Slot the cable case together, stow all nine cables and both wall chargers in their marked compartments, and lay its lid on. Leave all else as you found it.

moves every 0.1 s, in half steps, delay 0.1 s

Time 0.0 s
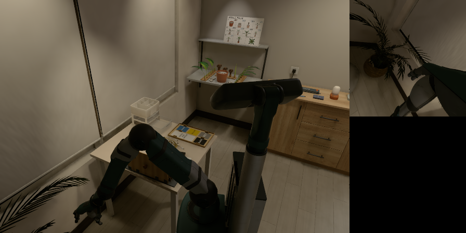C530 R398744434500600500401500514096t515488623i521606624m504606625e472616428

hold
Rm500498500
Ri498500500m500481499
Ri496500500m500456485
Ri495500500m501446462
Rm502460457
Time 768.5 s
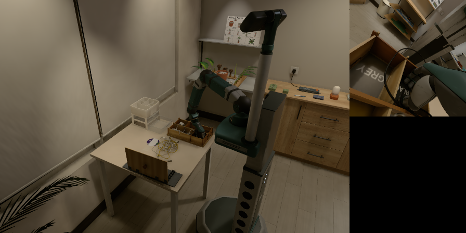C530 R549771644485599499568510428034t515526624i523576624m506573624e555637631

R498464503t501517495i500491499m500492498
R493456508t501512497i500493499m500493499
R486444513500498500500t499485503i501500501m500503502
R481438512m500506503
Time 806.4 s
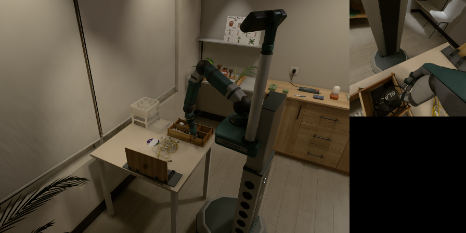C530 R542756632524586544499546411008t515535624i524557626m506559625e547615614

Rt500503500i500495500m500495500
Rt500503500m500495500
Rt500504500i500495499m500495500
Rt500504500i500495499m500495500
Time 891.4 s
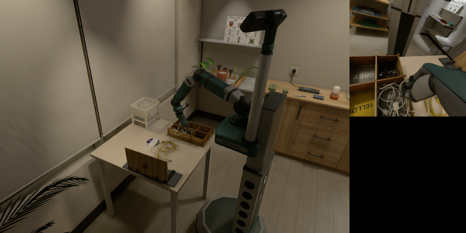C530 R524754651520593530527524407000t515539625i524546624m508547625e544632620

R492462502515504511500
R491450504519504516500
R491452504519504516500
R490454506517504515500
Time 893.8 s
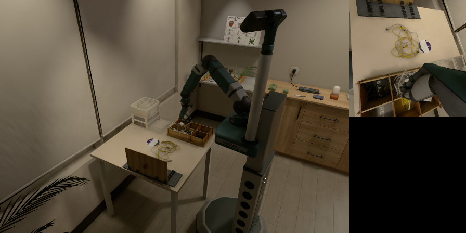C530 R530738652560580507421560491000t515539625i524546624m508546625e556607615

hold
hold
hold
hold
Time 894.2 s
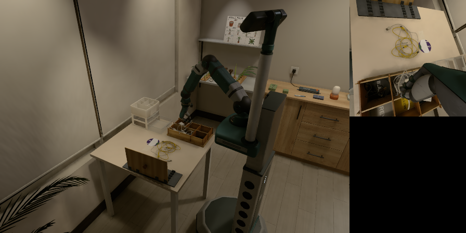C530 R530738652560580507421560491000t515539625i524546624m508546625e556607615

hold
hold
hold
hold
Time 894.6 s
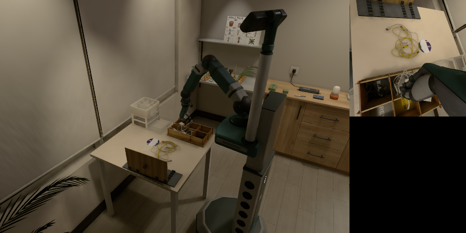C530 R530738652560580507421560491000t515539625i524546624m508546625e556607615

hold
hold
R486506508500540500500
R473514519500578500500
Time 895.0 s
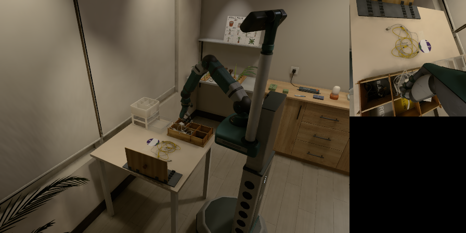C530 R530738652560580506420560492000t515539625i524546624m508546625e555608616

R467518525500596500500
R471516522500598500500
R475516520500598500500
R478518517500598500500
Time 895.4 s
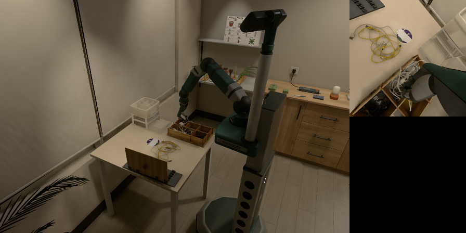C530 R524741655553580471430561537000t515539625i524546624m508546625e554613619

R484520516500596500500
R489520515500598500500
R491522511500598500500
R493522508501598498500
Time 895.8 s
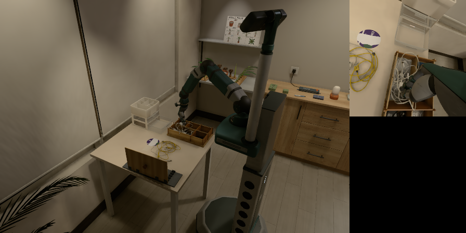C530 R520745657523579443471561573000t514539625i524546624m508546625e554618622

R496524507501596498500
R497524505501598498500
R495524504501598498500
R492522502499598497500
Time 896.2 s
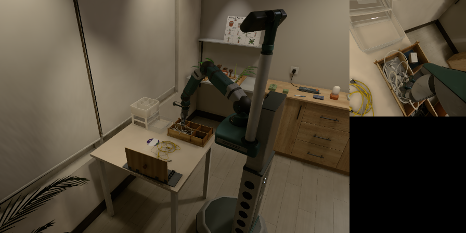C530 R517750659482579442525561575000t514539625i524546624m508546625e555620624

R492524502499596497500
R492524502499598495500
R495526501499598495500
R494526503498598492500
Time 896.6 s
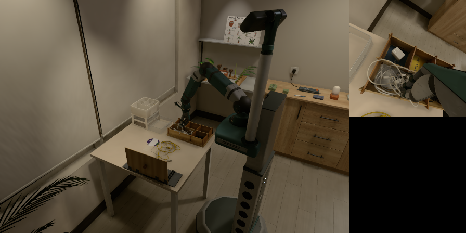C530 R514755660451580466569560541000t514539625i524546624m508546625e553622624

R495526504497596489500
R494526506498596487500
R493524508499596486500
R493524505499590486500
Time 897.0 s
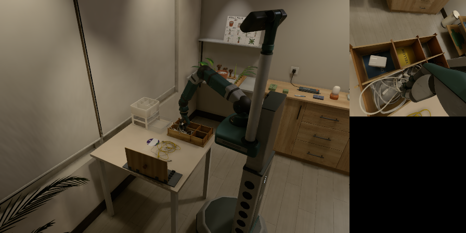C530 R513760663445584502583554486000t514540625i524546624m508546625e549628623

R495516504501560491500
hold
R500500500500504500500
hold
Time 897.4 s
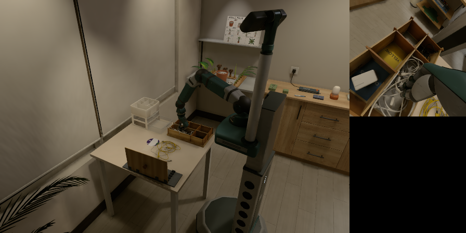C530 R512764664457587524572549451000t514540625i524546624m508546625e547633623

hold
hold
hold
hold
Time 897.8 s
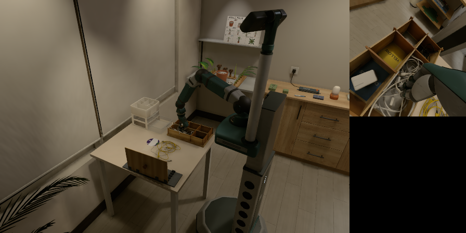C530 R512764664457587524572549451000t514540625i524546624m508546625e547633623

hold
hold
R499496502t502518493i498496498m498494496
R496494502t501504497i500506501m499505499
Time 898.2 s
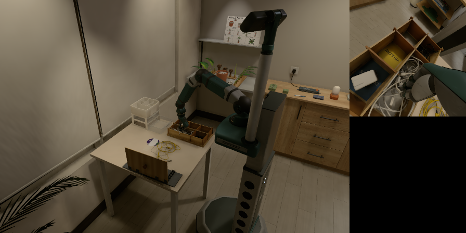C530 R512764664457587524572549451000t514540625i524546624m508546625e547633623

R495492504t501491499i500516501m500516500
R496492502t501486500i501520501m501518501
R494492503t501485501i500517500m499516501
R494492503500498500500t500493500m499508500
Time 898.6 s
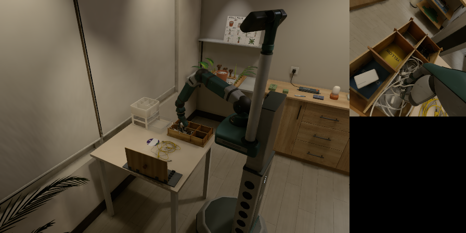C530 R511762665457587524572549452017t515530624i524562626m508562625e547632623

R494490503t500498500i500503500m499503500
R495484504
R496478502
R496474502
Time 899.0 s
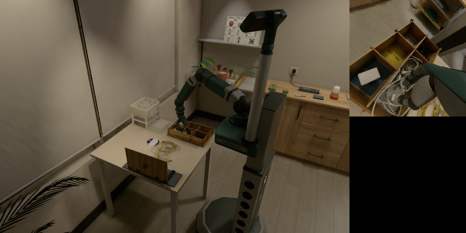C530 R510759666457587523573549452027t515526624i524567626m506567625e547630622

R495468501
R496468502
R495490504
R495514509
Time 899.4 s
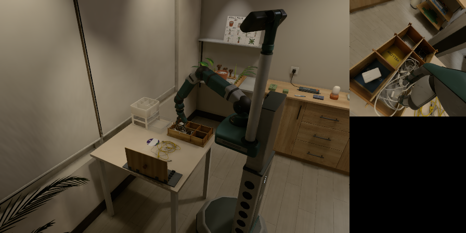C530 R509754666457587523573549452027t515526624i524567626m506567625e548627621

R497520505
hold
hold
hold
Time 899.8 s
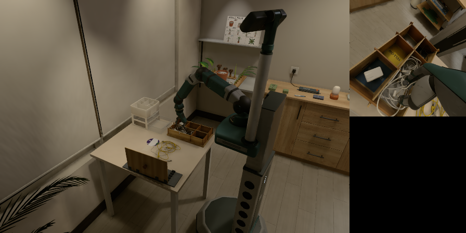C530 R509756667457587523573549452027t515526624i524567626m506567625e547629622

hold
hold
hold
R500458500
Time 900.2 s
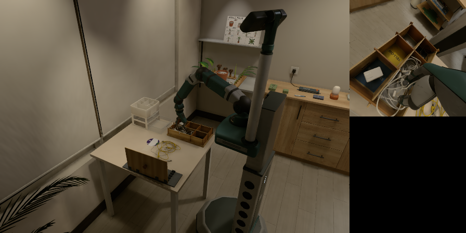C530 R509756667457587523573549452027t515526624i524567626m506567625e547629622

R502418501500496500500
R510404506500472504500
R524422510498442511500
R535452516499416513500
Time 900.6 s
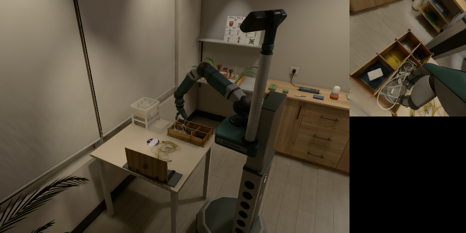C530 R510741667452586517577551462026t515526624i524567626m506567625e552616619

R538476518501398514500
R539492516502390513500
R537492517503388511500
R535494516506388510500
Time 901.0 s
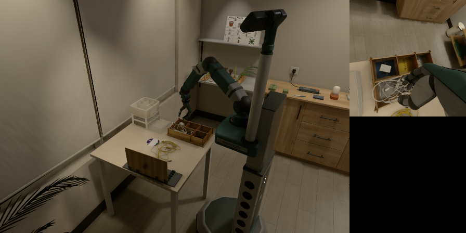C530 R517736669445581479578559521026t515526624i524567626m506567625e560611622

R532492516507388508500
R531492514508388507500
R528492512510388503500
R527492509511388502500
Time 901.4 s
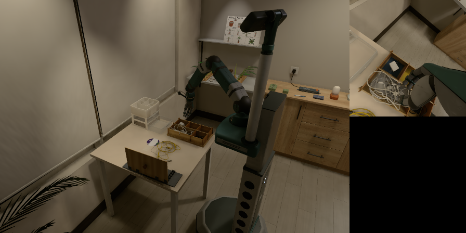C530 R524735671467580450544560567026t515526624i524567626m506567625e564611624

R525492508512390500500
R526492506513390498500
R526494503511396497500
R516496500508432498500
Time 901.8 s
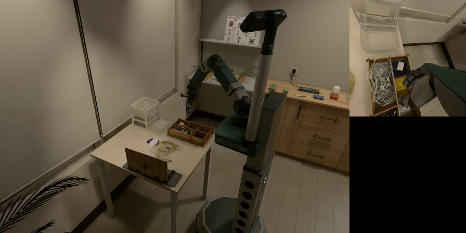C530 R531733672509584447481554582026t515526624i524567626m506567625e566610624

hold
hold
R500500500500500500500
hold
R494500499502498501500i500499500
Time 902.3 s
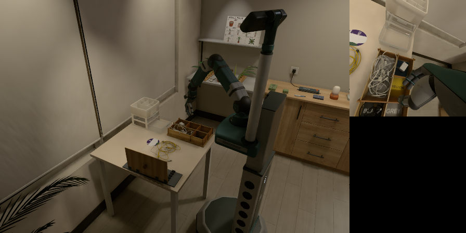C530 R534733673525586455458551575026t515526624i524567626m506567625e566609624

R461508487512488507500t500505499i499497499m500497499
R426518476522476513500t500503500i500497500m500497500
R408522467529470517500t500506499i499497499m500497499
R406524466531468518500t501511497i499494498m500495498
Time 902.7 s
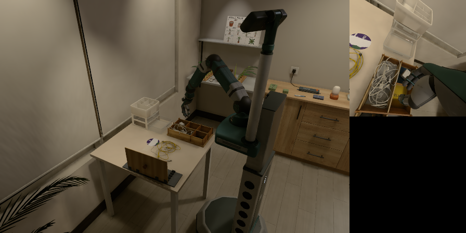C530 R522736669524593471444538574020t515530624i524564625m506565625e561608620

R406524466530470520500t500501500i500499500m500499500
R408526467530472520500t500504499i500498500m500497500
R416534470528476519500t499493502i501503501m500503501
R432546474523480516500
